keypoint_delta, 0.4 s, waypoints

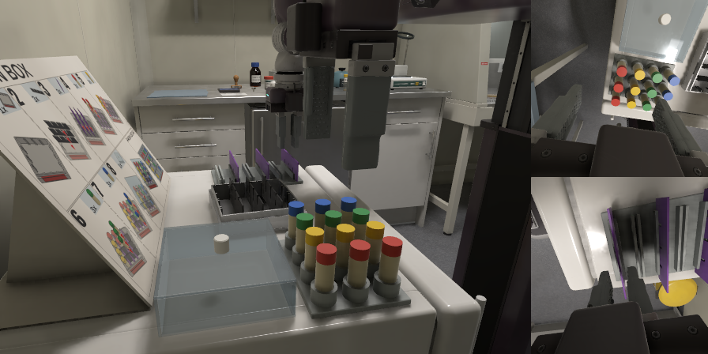R 52 201 782, 0 100 0, -97 0 -24, 22. L 66 80 323, 0 100 0, -20 0 98, 94. Base. Camera 276, 0 34 94, 100 0 0

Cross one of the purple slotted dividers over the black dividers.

R499524497500499502499499503 L500501499 B500500500
